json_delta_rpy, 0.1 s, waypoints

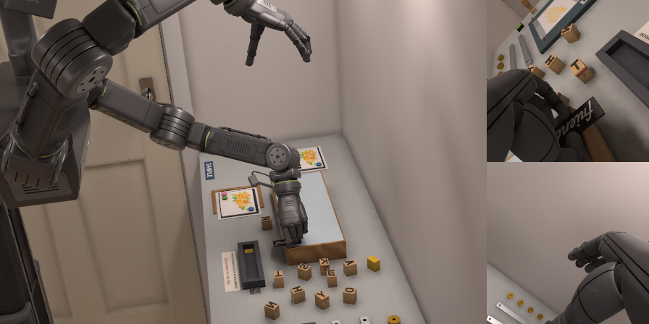R 533 -178 600, 0 0 -100, 100 0 0, 81, tips 13 -10 103, 18 89 104, 3 90 105, -11 90 102, -24 88 86. L 537 52 48, 0 1 -100, 0 100 1, 9, tips 14 -23 91, 15 -54 92, 6 -36 60, -8 -34 53, -18 -33 48. Base. Camera 424 -1541 1114, 2 89 -46, 99 -8 -11

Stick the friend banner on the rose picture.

{"right": {"position": {"x": 0.1, "y": 0.2, "z": 0.0}, "rotation": {"roll": 0.0, "pitch": -0.1, "yaw": 0.0}}, "left": {"position": {"x": 0.1, "y": 0.7, "z": 4.6}, "rotation": {"roll": -0.1, "pitch": 0.4, "yaw": 0.0}, "grip": 0.00, "thumb": {"thumb_x": 0.0, "thumb_y": -3.0, "thumb_z": -1.4}, "index": {"index_x": 0.9, "index_y": 5.1, "index_z": -1.9}, "middle": {"middle_x": 0.0, "middle_y": 0.0, "middle_z": -3.7}, "ring": {"ring_x": 0.0, "ring_y": 0.0, "ring_z": -1.9}, "little": {"little_x": 0.0, "little_y": 0.0, "little_z": -1.8}}, "base": {"forward": -0.3, "left": -0.2, "turn_left": 0.0}}
